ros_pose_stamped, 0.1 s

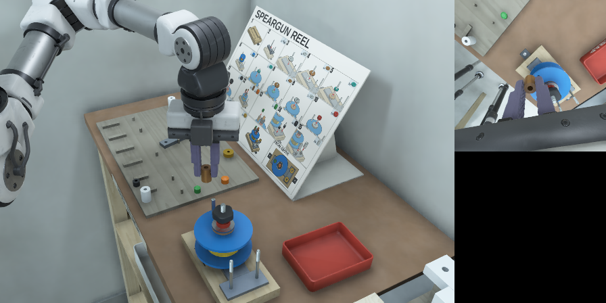R 551 -131 1024, 0 0 -100, 73 -68 0, 17. Base. Camera 191 -638 1503, 51 64 -58, 78 -62 0
pose: {position: {x: 0.5508, y: -0.1306, z: 1.0239}, orientation: {x: -0.917, y: -0.399, z: -0.002, w: 0.001}}
gripper: {position: 0.0170}
base: {forward: 0.0000, left: 0.0000, turn_left: 0.000}

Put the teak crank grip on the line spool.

pose: {position: {x: 0.5511, y: -0.1526, z: 1.0179}, orientation: {x: -0.912, y: -0.411, z: -0.002, w: 0.000}}
gripper: {position: 0.0002}
